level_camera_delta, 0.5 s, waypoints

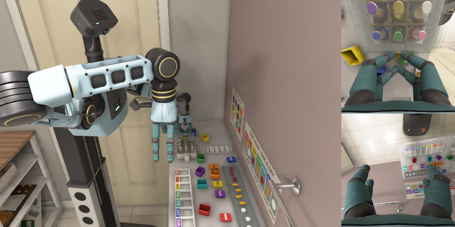R -29 375 545, 0 100 0, 15 0 99, 112, tips 19 -66 131, 19 66 131, -19 66 131, -19 -66 131. L 45 777 1216, 0 100 0, -100 0 1, 6, tips 18 11 130, 19 -11 131, -19 -5 130, -19 5 130. Base. Camera 831, -2 46 89, 100 5 0

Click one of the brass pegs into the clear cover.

R500500500500500500500i500500500m500500500 L498515500501500501494t500481490i500532480m500528481r500472480 B500500500
